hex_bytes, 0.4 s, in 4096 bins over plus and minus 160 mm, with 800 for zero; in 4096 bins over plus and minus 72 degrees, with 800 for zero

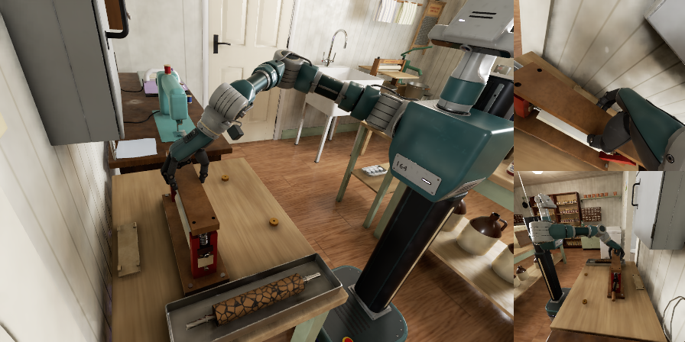R -135 397 533, 0 100 1, -91 0 -42, 52, tips 15 14 124, 24 81 125, 7 81 125, -10 43 56, -22 42 51. Base. Camera 1339, 6 55 84, 99 -10 0

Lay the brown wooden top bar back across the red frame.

8017FD87D8008008009C8800800800800800800800800800800800800800800800800800800
